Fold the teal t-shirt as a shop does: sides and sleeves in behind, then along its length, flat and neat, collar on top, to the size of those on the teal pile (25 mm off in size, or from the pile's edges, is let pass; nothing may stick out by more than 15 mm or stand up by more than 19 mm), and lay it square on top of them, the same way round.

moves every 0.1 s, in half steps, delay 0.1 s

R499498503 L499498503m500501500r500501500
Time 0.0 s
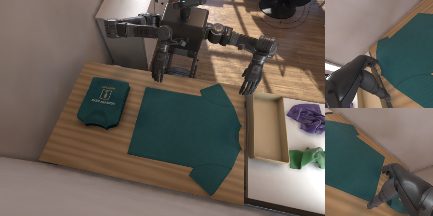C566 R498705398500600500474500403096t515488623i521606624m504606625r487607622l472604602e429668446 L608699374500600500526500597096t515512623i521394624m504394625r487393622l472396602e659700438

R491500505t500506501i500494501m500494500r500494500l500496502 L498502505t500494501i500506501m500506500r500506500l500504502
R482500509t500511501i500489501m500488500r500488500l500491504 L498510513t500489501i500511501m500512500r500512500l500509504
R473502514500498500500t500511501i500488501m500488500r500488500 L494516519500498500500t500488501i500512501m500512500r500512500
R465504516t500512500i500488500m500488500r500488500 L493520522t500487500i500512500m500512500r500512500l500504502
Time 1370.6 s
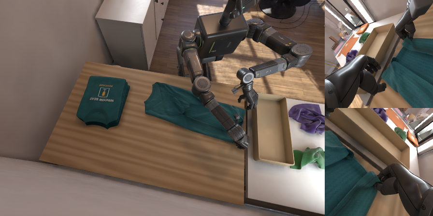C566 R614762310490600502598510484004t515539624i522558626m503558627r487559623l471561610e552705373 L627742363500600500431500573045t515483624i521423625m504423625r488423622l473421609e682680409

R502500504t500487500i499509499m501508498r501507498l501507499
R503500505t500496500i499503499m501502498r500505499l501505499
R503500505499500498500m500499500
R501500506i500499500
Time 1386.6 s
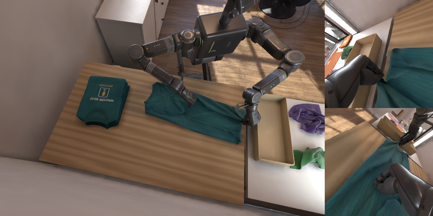C566 R544764379500600500596500472000t515545623i522549625m506548625r487547622l472549609e458699426 L628753335499600503452496588000t513453623i522452625m501449627r487453622l472451610e678689405

L503498494497484499500
L503496494497484499500
L502496495500484500500
L502496495500484500500
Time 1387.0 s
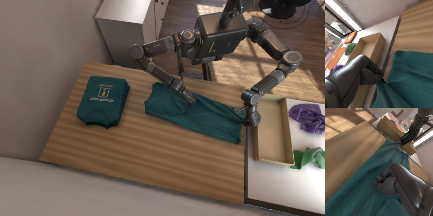C566 R544764379501600500596499472000t515545623i522549625m506548625r487547622l472549609e458699426 L629753334499600502442498581000t513453623i522452625m501449627r487453622l472451610e675689404

L502496495497484499500
L502496495497484499500
L502498492499482498500
L502498492499482498500
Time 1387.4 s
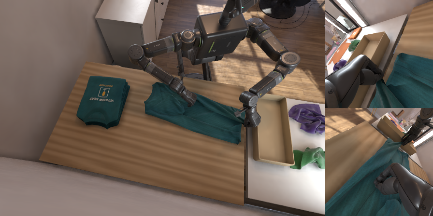C566 R544764379501600500596499472000t515545623i522549625m506548625r487547622l472549609e458699426 L629753332499600501433499574000t513453623i522452625m501449627r487453622l472451610e671690402

L501498493499484498500
L502496495497484499500
hold
hold
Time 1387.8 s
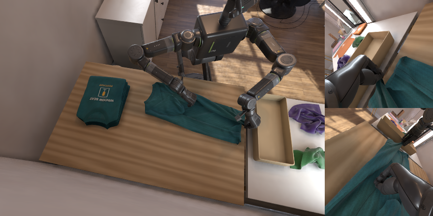C566 R544764379501600500596499472000t515545623i522549625m506548625r487547622l472549609e458699426 L629753330500600500423500564000t513453623i522452625m501449627r487453622l472451610e666691401

hold
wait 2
L502498499
hold
hold
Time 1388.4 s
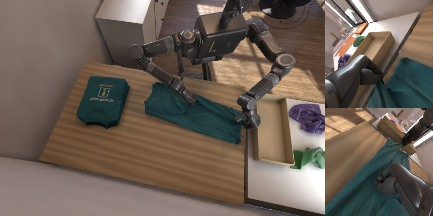C566 R544764379501600500596499472000t515545623i522549625m506548625r487547622l472549609e458699426 L629753330500600499423500564000t513453623i522452625m501449627r487453622l472451610e666691401

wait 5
L504496503500498500500
L505496502
L507496501500498500500
L507498501500496500500
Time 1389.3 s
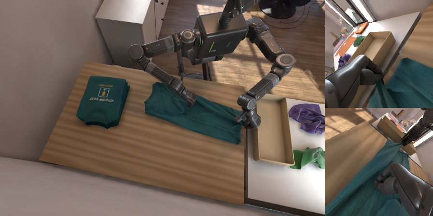C566 R544764379501600500596499472000t515545623i522549625m506548625r487547622l472549609e458699426 L630752330500600500422500563000t513453623i522452625m501449627r487453622l472451610e666691401

L507498501500496500500
L507498501500496500500
L507496501500496500500
L507496501500496500500
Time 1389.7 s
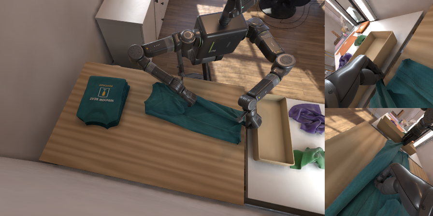C566 R544764379501600500596499472000t515545623i522549625m506548625r487547622l472549609e458699426 L631752329500600500420500561000t513453623i522452625m501449627r487453622l472451610e666691401

L507496501500496500500
L507498501
L507498501500498500500
L505498502500498500500
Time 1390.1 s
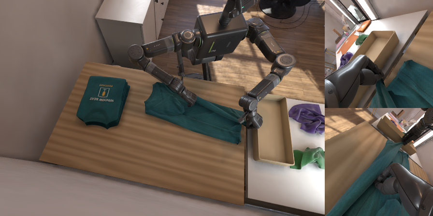C566 R544764379501600500596499472000t515545623i522549625m506548625r487547622l472549609e458699426 L632752329500600500419500559000t513453623i522452625m501449627r487453622l472451610e666691401

hold
hold
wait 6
R501494502t505528484r500501500l500501500
R499484503t503516491i498493497m498498497r500507501l498507501 L500498504500502500500
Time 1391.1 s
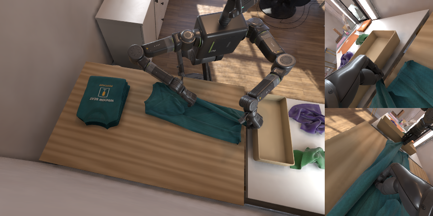C566 R544764379501600500596499472000t515545623i522549625m506548625r487547622l472549609e458699426 L632752329500600500419500558000t513453623i522452625m501449627r487453622l472451610e666691401

R499478503t501493500i500508500m498513500r499518501l498517501 L498496505500504500500
R500474504t500478502i501519500m500521501r499521500l500523500 L499496507498506501500
R502472504t500477502i500517500m499517501r501514499l501517499 L499498507498506501500
R499474503500502500500t500483502i499515500m499513500r501509499 L499498507500506500500e503492501
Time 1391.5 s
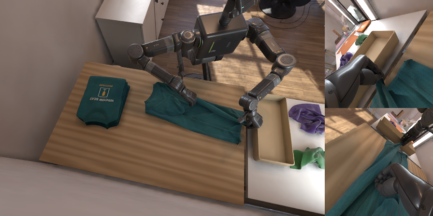C566 R544760379500600500596500472004t515539623i522557626m505559625r486562622l471564610e457699427 L632752330500600500420500560000t513453623i522452625m501449627r487453622l472451610e667691401

R494476501500508500500r501505500l501504500 L498498508500508500500
R489476501500512500500r500504500l501502500 L496498509500508500500
R483474502500512500500m500501500 L496498509500508500500
R479474502500512500500 L497498511500508500500
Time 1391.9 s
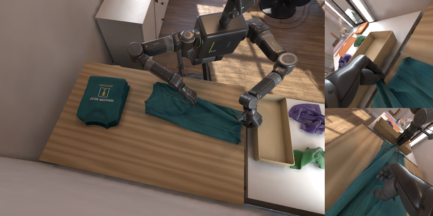C566 R542755379501600500595500467035t515522625i521572626m504572625r488572622l472574609e457698430 L631752331500600500424500564000t513453623i522452625m501449627r487453622l472451610e669690402

R470474500500514500500 L498500510500508500500
R466476500500516500500 L498500510500508500500
R462478500500516500500 L499500512500508500500
R460480501500516500500e493504542 L498498513500508500500
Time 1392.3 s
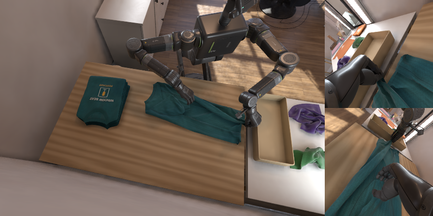C566 R536750379501600500591499458035t515522625i521572626m504572625r488572622l473574609e455697438 L630752333500600500428500569000t513453623i522452625m501449627r487453622l472451610e671690402

R461482503501516502500 L499498512500510500500
R462484502501514502500 L498500510500510500500
R465488503500514500500 L499502512500508500500
R468488503500516500500 L498502513500508500500
